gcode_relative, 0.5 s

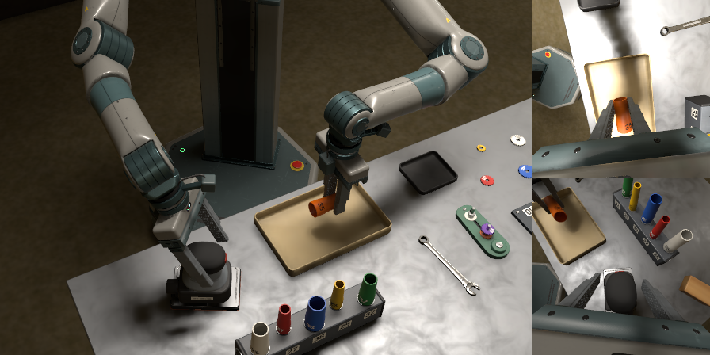R 775 115 115, 3 41 -91, 100 -8 0, 96. L 561 334 77, 0 0 -100, 79 61 0, 30. Camera 1520 317 1240, -65 -9 -75, -16 99 2

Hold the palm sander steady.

T1 G91 G1 X1.7 Y1.7 Z-1.0 A-0.1 B0.1 C0.0 S56.0
T2 G91 G1 X-8.2 Y-45.1 Z-1.9 A6.6 B3.5 C-16.5 S1.3
